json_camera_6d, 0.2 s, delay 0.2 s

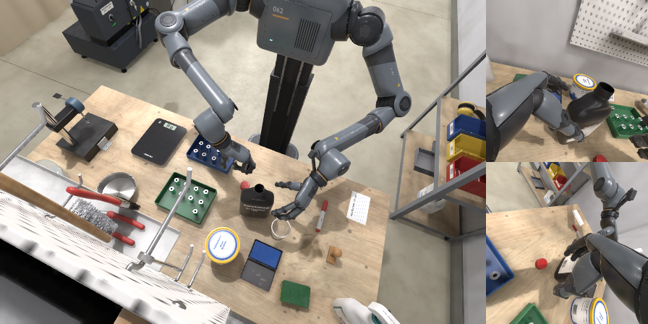R -25 19 883, -14 66 74, 99 14 5, 66, tips 17 6 124, 27 88 125, 6 88 124, -13 41 67. L 118 125 833, -80 19 56, 14 -86 49, 90, tips 17 7 124, 28 -100 125, 6 -100 125, -17 -100 121. Camera 943, 4 -50 -87
{"right": {"position": [-0.025, 0.019, 0.883], "rotation": [0.071, -0.736, 0.673, 0.988, 0.145, 0.054], "gripper": 0.066, "thumb": [0.017, 0.006, 0.124], "index": [0.027, 0.088, 0.125], "middle": [0.006, 0.088, 0.124], "ring": [-0.013, 0.041, 0.067]}, "left": {"position": [0.118, 0.125, 0.833], "rotation": [-0.578, -0.473, -0.665, 0.138, -0.860, 0.492], "gripper": 0.090, "thumb": [0.017, 0.007, 0.124], "index": [0.028, -0.100, 0.125], "middle": [0.006, -0.100, 0.125], "ring": [-0.017, -0.100, 0.121]}}

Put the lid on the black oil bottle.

{"right": {"position": [0.001, 0.046, 0.941], "rotation": [0.031, -0.850, 0.525, 0.998, 0.053, 0.027], "gripper": 0.066, "thumb": [0.017, 0.006, 0.124], "index": [0.028, 0.088, 0.125], "middle": [0.006, 0.088, 0.124], "ring": [-0.013, 0.041, 0.067]}, "left": {"position": [0.119, 0.125, 0.833], "rotation": [-0.579, -0.470, -0.666, 0.134, -0.860, 0.492], "gripper": 0.090, "thumb": [0.017, 0.007, 0.124], "index": [0.029, -0.100, 0.125], "middle": [0.006, -0.100, 0.125], "ring": [-0.018, -0.100, 0.121]}}
